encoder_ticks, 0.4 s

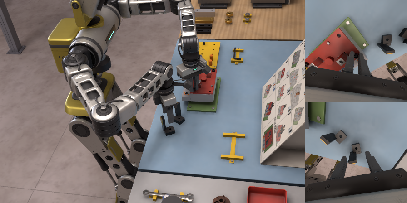R joints 86 56 -89 125 -93 89 39, 355 -195 970, 0 0 -100, 51 -86 0, 50. L joints 91 8 -94 86 -89 86 -153, 427 -30 973, 0 1 -100, -78 -63 -1, 12. Torso joints 442. Base. Camera 670 -1291 2017, -24 72 -65, 97 22 -12
3026,2683,1035,3469,986,3065,2489,50,3088,2143,973,3031,1040,3028,307,12,442,0,0,2048

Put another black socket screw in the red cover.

3026,2683,1035,3469,986,3065,2489,50,3087,2141,974,3031,1038,3030,171,27,442,0,0,2048
